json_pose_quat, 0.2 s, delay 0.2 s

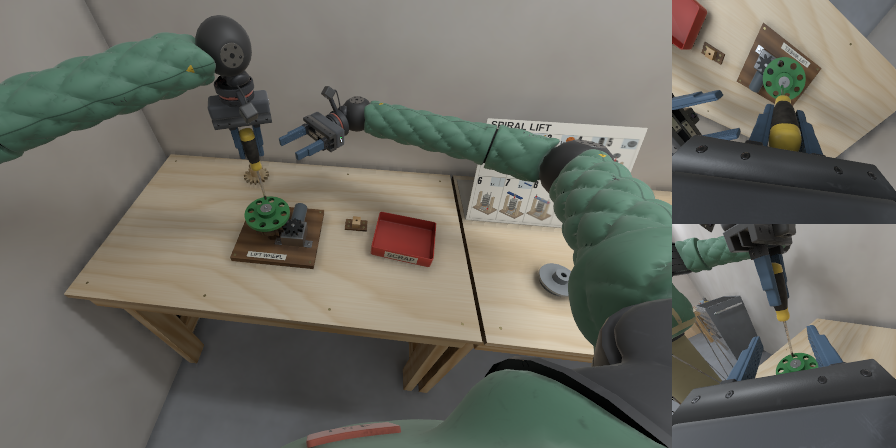R 758 -120 281, -35 94 -6, 94 35 0, 62. L 723 -24 318, 0 0 -100, 8 100 0, 29. Base. Head -18 49. Camera 140 -28 720, 62 -20 -76, -31 -95 0
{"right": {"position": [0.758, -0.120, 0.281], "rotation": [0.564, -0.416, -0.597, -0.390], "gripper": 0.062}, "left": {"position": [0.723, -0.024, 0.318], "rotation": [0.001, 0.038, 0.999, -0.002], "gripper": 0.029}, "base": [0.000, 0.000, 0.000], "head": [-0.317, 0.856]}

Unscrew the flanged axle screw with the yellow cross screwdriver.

{"right": {"position": [0.760, -0.124, 0.282], "rotation": [0.564, -0.416, -0.598, -0.389]}, "left": {"position": [0.722, -0.023, 0.316], "rotation": [0.002, 0.305, 0.952, -0.003], "gripper": 0.000}, "head": [-0.314, 0.854]}
